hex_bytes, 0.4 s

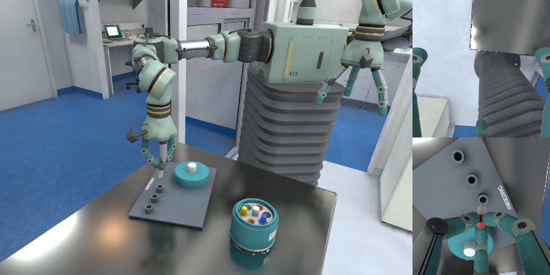R -110 411 642, 0 100 0, -37 0 93, 8, tips 0 -11 146, 9 5 146, -12 7 146. L 382 209 667, 0 100 0, -99 0 -12, 142, tips 0 82 147, 71 -41 147, -71 -41 147. Base. Camera 517, 2 45 89, 100 -5 0

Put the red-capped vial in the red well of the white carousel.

58255764B7FB7D67FFFFF800800800800800800800800800800800800800800800000800800800800800800800800800800800800
